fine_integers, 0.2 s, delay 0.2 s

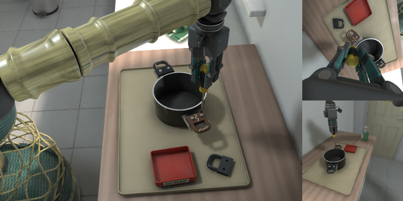R 863 -44 243, 1 0 -100, -84 54 -1, 27. Camera 845 -688 836, -13 67 -73, 99 14 -5
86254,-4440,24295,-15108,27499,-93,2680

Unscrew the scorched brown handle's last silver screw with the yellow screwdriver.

86353,-4671,24374,-2076,31276,-97,1748
